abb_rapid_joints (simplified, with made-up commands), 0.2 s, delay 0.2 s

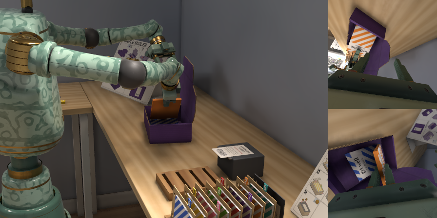R joints 86 19 -94 75 122 -55 65, 551 37 132, 6 65 -76, 7 76 65, 14. L joints 77 45 -61 69 130 -86 -29, 615 238 215, 23 -64 -73, 94 33 1, 70. Torso joints 362. Base. Camera 161 -1582 647, 22 92 -31, 97 -23 1
T_ROB_R: MoveAbsJ [86.3,19.3,-93.8,74.8,122.4,-54.6,64.6], v10, fine, tool0;
T_ROB_R: g_MoveTo 14.0;
T_ROB_L: MoveAbsJ [77.0,44.5,-60.5,69.4,130.2,-86.0,-28.7], v10, fine, tool0;
T_ROB_L: g_MoveTo 69.6;
Set_torso [361.6];
Set_base [0.0,0.0,0.0];

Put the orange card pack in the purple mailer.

T_ROB_R: MoveAbsJ [85.8,17.9,-95.6,73.0,120.9,-55.3,65.7], v80, fine, tool0;
T_ROB_R: g_MoveTo 72.8;
T_ROB_L: MoveAbsJ [77.0,44.5,-60.5,69.3,130.2,-86.0,-28.7], v10, fine, tool0;
Set_base [0.0,-0.1,0.0];
